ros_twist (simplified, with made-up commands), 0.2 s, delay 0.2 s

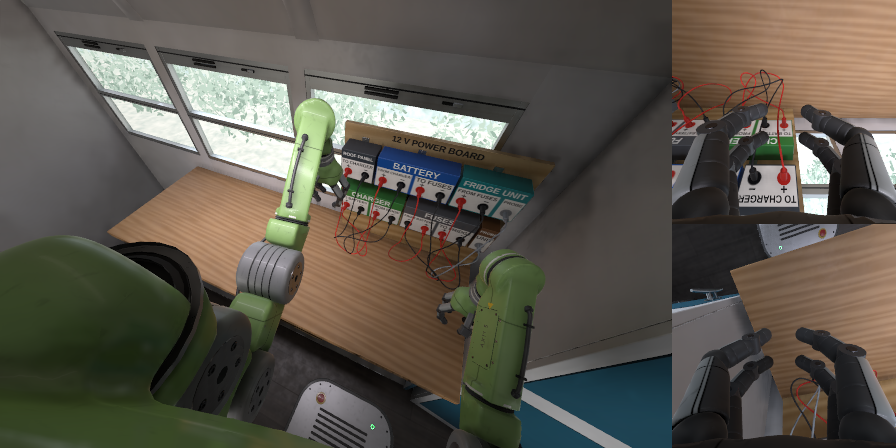R 414 -178 222, 1 0 -100, 24 97 0, 26, tips 19 -21 147, 18 21 147, -18 21 147, -18 -21 146. L 555 252 386, 19 0 -98, 3 100 0, 36, tips 18 26 146, 18 -26 147, -18 -26 146, -18 26 146. Base. Camera 103 31 852, 59 26 -76, 40 -92 0

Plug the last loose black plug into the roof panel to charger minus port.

right_twist: {linear: {x: 0.000, y: 0.000, z: 0.000}, angular: {x: 0.00, y: 0.00, z: 0.00}}
right_gripper: {position: 0.026}
right_thumb: {thumb_x: 0.000, thumb_y: 0.000, thumb_z: 0.000}
right_index: {index_x: 0.000, index_y: 0.000, index_z: 0.000}
right_middle: {middle_x: 0.000, middle_y: 0.000, middle_z: 0.000}
right_ring: {ring_x: 0.000, ring_y: 0.000, ring_z: 0.000}
left_twist: {linear: {x: -0.028, y: 0.031, z: -0.009}, angular: {x: 0.00, y: 0.00, z: 0.00}}
left_gripper: {position: 0.045}
left_thumb: {thumb_x: 0.000, thumb_y: 0.026, thumb_z: 0.000}
left_index: {index_x: 0.000, index_y: -0.028, index_z: 0.000}
left_middle: {middle_x: 0.000, middle_y: -0.031, middle_z: 0.000}
left_ring: {ring_x: 0.000, ring_y: 0.030, ring_z: 0.000}
cmd_vel: {linear: {x: 0.000, y: 0.000}, angular: {z: 0.00}}
